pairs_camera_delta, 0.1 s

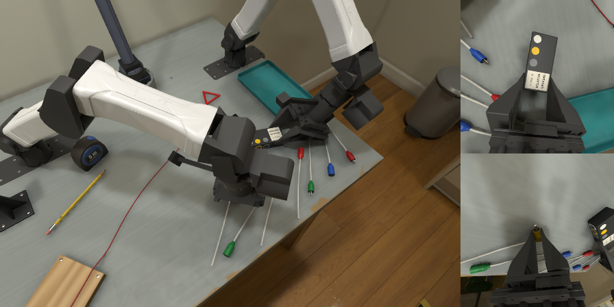R -10 79 637, 15 34 93, 23 -92 31, 13. L 113 -49 710, -53 56 64, -24 -82 52, 45. Camera 1390, 1 -55 -83

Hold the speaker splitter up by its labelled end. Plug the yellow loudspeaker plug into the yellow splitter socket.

R: position x=-1 y=-1 z=-1 rotation rx=+0.1 ry=+0.0 rz=+0.3 grip=-10 | L: position x=+0 y=+0 z=-1 grip=-10
